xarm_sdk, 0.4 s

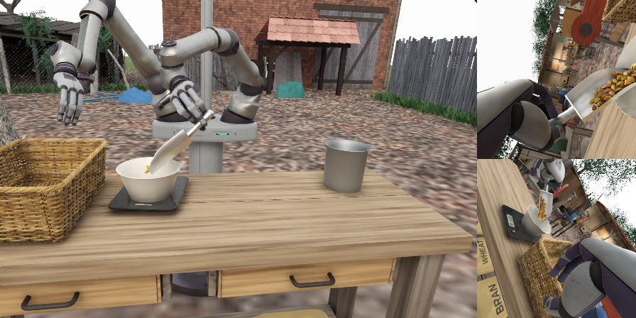R 561 -391 915, 34 -12 -93, 78 60 21, 34, tips 16 27 137, 25 77 138, 5 77 138, -14 77 134. L 736 14 950, 46 60 -66, -88 20 -43, 5, tips 18 -46 135, 24 -66 113, 6 -70 140, -11 -36 113. Camera 1569 58 1139, -95 6 -32, 5 100 4
right.set_servo_cartesian([561.1, -390.9, 915.3, 167.4, 17.5, 123.6])
right.set_gripper_position(271)
right.move_thumb(16.3, 26.5, 136.6)
right.move_index(24.8, 76.7, 137.8)
right.move_middle(5.5, 76.5, 138.0)
right.move_ring(-14.1, 76.9, 133.6)
left.set_servo_cartesian([735.5, 13.9, 950.1, -146.7, 38.3, -80.7])
left.set_gripper_position(39)
left.move_thumb(18.3, -46.4, 134.7)
left.move_index(24.4, -65.5, 112.7)
left.move_middle(5.5, -69.9, 139.6)
left.move_ring(-10.9, -36.4, 113.1)

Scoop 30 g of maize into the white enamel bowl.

right.set_servo_cartesian([561.0, -390.9, 915.4, 167.3, 17.5, 123.6])
right.move_thumb(16.8, 26.4, 136.6)
right.move_index(24.4, 76.8, 137.8)
right.move_middle(5.5, 76.4, 138.2)
right.move_ring(-13.9, 76.8, 133.7)
left.set_servo_cartesian([732.1, 3.5, 954.9, -141.9, 44.5, -77.6])
left.set_gripper_position(0)
left.move_thumb(19.3, -71.4, 121.7)
left.move_index(23.9, -64.0, 114.0)
left.move_middle(5.5, -56.7, 133.5)
left.move_ring(-10.8, -38.8, 115.5)
